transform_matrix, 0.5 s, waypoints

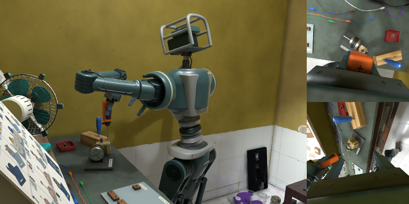R 368 12 1087, 7 71 -70, -6 -70 -71, 90. L 340 266 1113, 15 31 -94, 90 -43 0, 42. Base. Camera -700 1182 1440, 61 -77 -19, -78 -62 3
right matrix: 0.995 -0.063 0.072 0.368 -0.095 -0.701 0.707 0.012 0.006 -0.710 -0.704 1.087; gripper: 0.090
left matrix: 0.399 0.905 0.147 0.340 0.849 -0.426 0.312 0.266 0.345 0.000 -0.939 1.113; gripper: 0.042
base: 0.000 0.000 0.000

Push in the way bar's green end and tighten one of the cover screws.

right matrix: 0.996 -0.062 0.070 0.368 -0.093 -0.701 0.707 0.012 0.005 -0.710 -0.704 1.087
left matrix: 0.401 0.904 0.147 0.341 0.849 -0.427 0.310 0.269 0.343 0.001 -0.939 1.094; gripper: 0.032
base: 0.000 0.000 0.001
